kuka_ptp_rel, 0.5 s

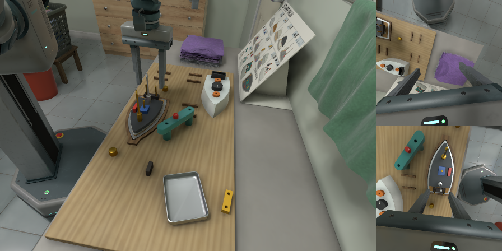R joints -35 129 37 128 114 -69 -7, 457 -312 103, -1 -1 -100, -90 44 0, 62. L joints 119 5 -99 62 -62 98 -124, 661 -14 263, 0 0 -100, 0 100 0, 128. Torso joints 540. Base. Camera 394 -882 448, 24 69 -68, 96 -28 6

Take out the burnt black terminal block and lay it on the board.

R: PTP_REL {A1 -0.81, A2 0.04, A3 -0.67, A4 0.44, A5 -1.27, A6 1.28, A7 0.54}
L: PTP_REL {A1 -0.01, A2 -0.03, A3 -0.01, A4 -0.08, A5 0.00, A6 0.02, A7 -0.04}
